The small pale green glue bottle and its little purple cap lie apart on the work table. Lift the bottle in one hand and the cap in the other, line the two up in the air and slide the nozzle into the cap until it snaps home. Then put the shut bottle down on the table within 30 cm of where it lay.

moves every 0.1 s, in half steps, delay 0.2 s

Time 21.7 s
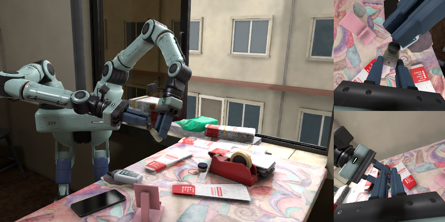C514 R484565482595518474469532410013e358544520 L494580485471587460457526586031e487495571

L493488499
L491488499
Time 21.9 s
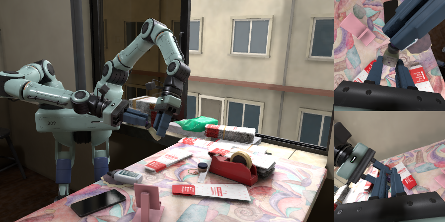C514 R484565482595518474469532410013e358544520 L493579485471587460457526587031e486494571

L488486498
L488484496499502503500
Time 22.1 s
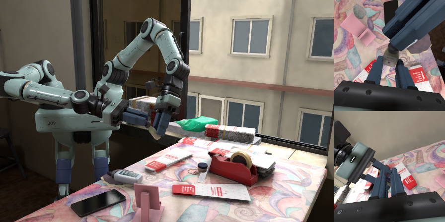C514 R484564482595518474469532410013e358544520 L493578485472587460457526587031e486494571

L486484497
L486482497
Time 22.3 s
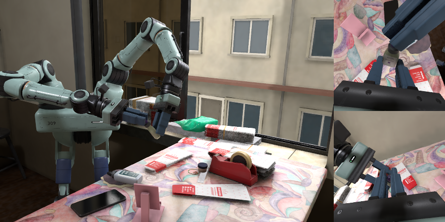C514 R484564482595518474469532410013e357544520 L492577485472587460457526586031e485493571

L486484497
hold
